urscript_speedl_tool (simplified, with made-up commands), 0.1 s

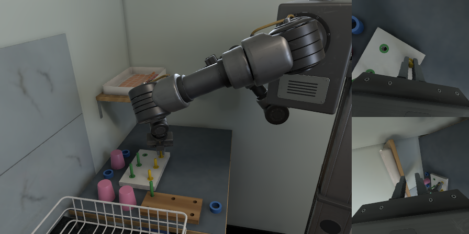R 89 359 1165, -84 50 20, 49 87 -11, 25. L -90 643 963, -3 91 41, 100 0 8, 11. Base. Camera 1531, -1 44 90, 100 3 0

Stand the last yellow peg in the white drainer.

right: speedl(in_tool([0.000, 0.000, 0.000, 0.00, 0.00, 0.00]), a=5)
right: rq_move(197)
left: speedl(in_tool([-0.002, -0.002, 0.007, 0.00, 0.00, 0.00]), a=5)
left: rq_move(255)
set_base([0.000, 0.000, 0.00])
